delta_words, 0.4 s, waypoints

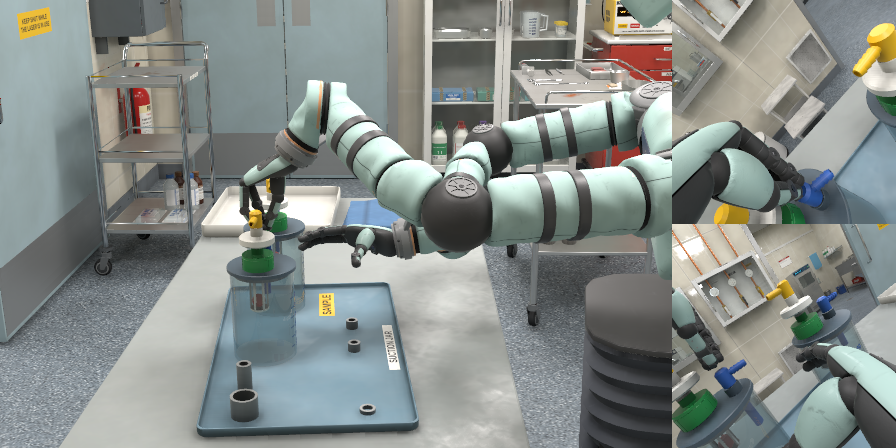R -29 476 1332, -77 21 -60, -61 0 79, 81, tips 13 -29 91, 18 107 92, 4 107 93. L -116 415 1310, 0 100 0, 99 0 -11, 0, tips 11 -36 104, 19 -42 106, 3 -43 105. Base. Camera 620, -1 30 95, 100 2 0

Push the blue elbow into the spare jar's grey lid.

R right 0t500499499i500501500m500500499 L right 15 up 56 near 24 tipaway 1 tipleft 5 open 42t500526500i501474501m500477501 B500500500
